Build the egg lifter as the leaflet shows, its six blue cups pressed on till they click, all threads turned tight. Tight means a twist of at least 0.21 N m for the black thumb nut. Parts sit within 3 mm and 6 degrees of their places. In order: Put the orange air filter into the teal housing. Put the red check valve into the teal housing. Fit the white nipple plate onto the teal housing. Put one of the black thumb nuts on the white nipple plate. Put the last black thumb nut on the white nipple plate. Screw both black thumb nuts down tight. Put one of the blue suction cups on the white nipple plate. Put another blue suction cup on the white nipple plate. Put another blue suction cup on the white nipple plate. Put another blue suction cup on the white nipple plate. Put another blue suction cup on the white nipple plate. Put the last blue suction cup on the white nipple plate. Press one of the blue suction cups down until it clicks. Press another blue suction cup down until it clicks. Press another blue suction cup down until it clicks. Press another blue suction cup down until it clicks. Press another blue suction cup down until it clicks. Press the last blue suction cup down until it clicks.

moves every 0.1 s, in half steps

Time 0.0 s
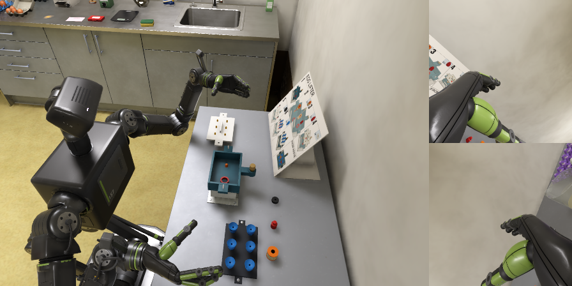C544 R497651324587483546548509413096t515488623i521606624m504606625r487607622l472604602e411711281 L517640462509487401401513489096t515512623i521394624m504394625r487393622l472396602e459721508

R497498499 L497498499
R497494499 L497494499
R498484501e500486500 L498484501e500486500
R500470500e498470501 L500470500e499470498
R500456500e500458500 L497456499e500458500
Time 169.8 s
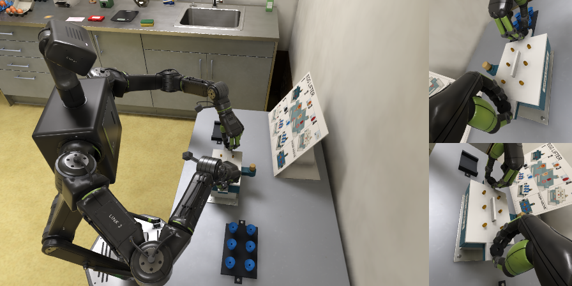C544 R511703407500600500561500579018t511530624i524562625m506563624r490543556l478542551e467661318 L519704458500600500448500585018t519471624i523437625m505439624r490460560l479460554e452674527

R497498502500536500500t516524491i497486495m500490496 L496500500500534500500t495476492r500499497l500499498
R497498502500522500500 L496500500500522500500
R497498502500510500500
Lt493478492m501507497r499499499l500499499
hold
hold
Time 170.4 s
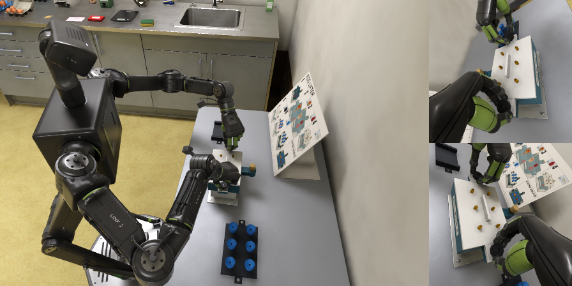C544 R511703407500600500574500568018t510530623i524562625m507563625r490543556l478542551e468662318 L519704458500600500463500593017t520470624i525437625m505439624r490459557l478458551e454673525

Rt509512497i499493498m499495498 L497500499500508500500t491478492r500498499
Rt499500500i500499500m500499500 L497502499500514500500
Rt500498500i500502500m500502500 L497500499502522499500
R497498499498500501500t502496500i499504500m500504500 L497500499502532499500
Rt504491500i500510500m500509500r500499502l500499501 L497502499501550502500
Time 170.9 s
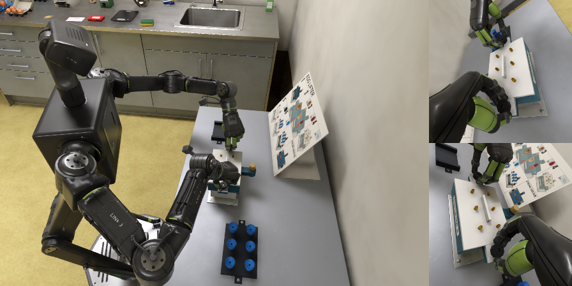C544 R511703407500600499574501568023t509527623i524564625m507566625r490543556l478542551e468662319 L519704458501600500478500597017t518470624i525437625m505439624r490457556l478458551e456673523

R498498501500498500500t505491501i500511500m500509500r500497503l501497503 L496502500501566502500t491478492
Rt504495501i500507500m500505500r500498506l500499504 L496502500502578499500
R497498499500498500500i500502500r500499504l500499503 L496502500502582499500
R497498499500496500500i500499500r500500503l500500502 L494502501501574502500
Rt501501500r500500502l500500503 L495502503501560502500t490478491m501505497
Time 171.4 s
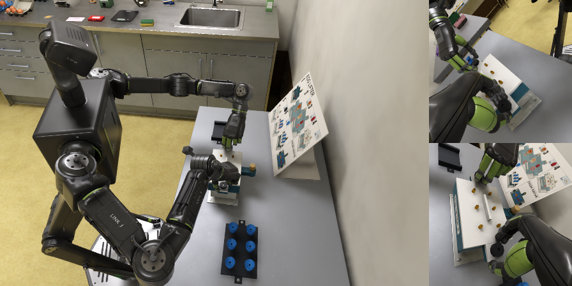C544 R511703407500600499572501569039t514519624i524574625m507574625r490540562l478539555e468661318 L519704458500600499542501591017t519471624i524436625m505441624r490457556l478458551e466667508

R497498502500498500500r500500502 L492502502502542499500e521474463
R495496503500498500500r500500502l501500502 L490500506502526499500t498479493i498515496m501503499e511478482
Rr500500502l501500502 Lt511482494i497514496m500505498
Rr500500502 Li497514496
Rr500500502 Lt512484495i497515495m499505498
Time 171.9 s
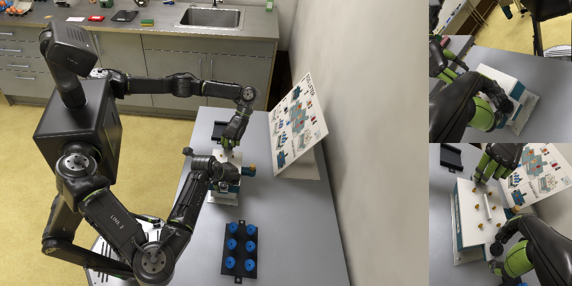C544 R511703407499600500571501570038t515520624i524573625m507574625r490540565l479540559e468661318 L519704457500600499560501580005t505461621i524437626m506445622r490457556l478458551e469663503

Rl500499501 L491502512503502501500
Li498516495m500504498
hold
hold
hold
R497498506
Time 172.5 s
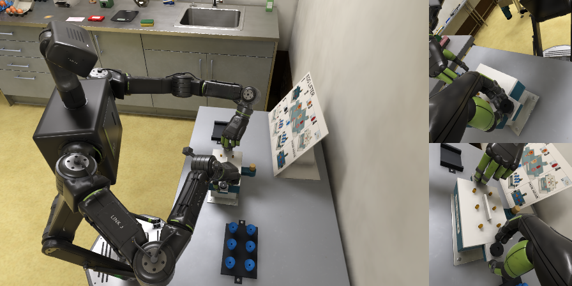C544 R511703407499600500571501570038t515520624i524573625m507574625r490540566l478539560e468661318 L519703456500600499560501580004t505461621i524438626m506446623r490457556l478458551e469663503

hold
hold
hold
L495498503500500500500t510484495
R496496505
Lm500502499
